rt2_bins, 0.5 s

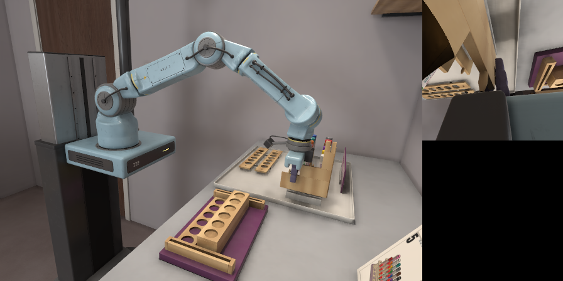R 710 40 75, -1 0 -100, -2 -100 0, 5. Base. Camera 773 -692 382, -40 87 -28, 90 43 4

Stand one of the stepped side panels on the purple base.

0 87 46 150 127 126 129 255 128 128 128
